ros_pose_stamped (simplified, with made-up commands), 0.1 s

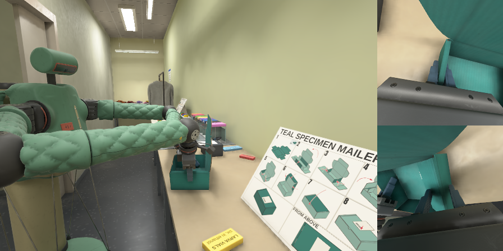R 800 -183 67, -1 36 -93, 13 -92 -36, 43. L 802 41 29, 61 9 -79, 15 -99 1, 11. Base. Camera 918 -970 404, -15 97 -17, 99 15 -1
right_pose: {position: {x: 0.8001, y: -0.1827, z: 0.0666}, orientation: {x: -0.980, y: -0.066, z: -0.005, w: 0.185}}
right_gripper: {position: 0.0425}
left_pose: {position: {x: 0.8017, y: 0.0414, z: 0.0292}, orientation: {x: -0.943, y: -0.075, z: -0.324, w: 0.020}}
left_gripper: {position: 0.0109}
base: {forward: 0.0000, left: 0.0000, turn_left: 0.000}

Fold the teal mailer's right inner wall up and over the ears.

right_pose: {position: {x: 0.7997, y: -0.1805, z: 0.0573}, orientation: {x: -0.989, y: -0.071, z: -0.051, w: 0.123}}
right_gripper: {position: 0.0424}
left_pose: {position: {x: 0.8049, y: 0.0410, z: 0.0157}, orientation: {x: -0.936, y: -0.081, z: -0.340, w: 0.029}}
left_gripper: {position: 0.0097}
